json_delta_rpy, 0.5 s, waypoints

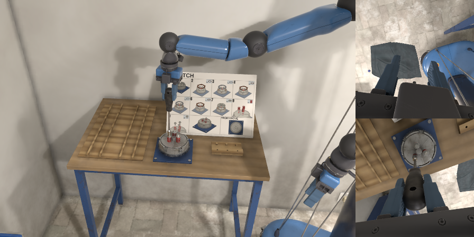R 737 -200 289, 0 0 -100, -95 32 0, 31. L 286 215 144, 34 0 -94, -45 -88 -17, 50. Base. Camera 748 906 920, -3 -83 -56, -100 4 1

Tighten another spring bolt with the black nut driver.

{"right": {"position": {"x": -3.6, "y": 5.1, "z": 0.0}, "rotation": {"roll": 0.0, "pitch": 0.0, "yaw": -66.8}, "grip": 0.23}, "left": {"position": {"x": -0.3, "y": 0.2, "z": 0.0}}, "base": {"forward": 0.0, "left": -0.2, "turn_left": 0.0}}
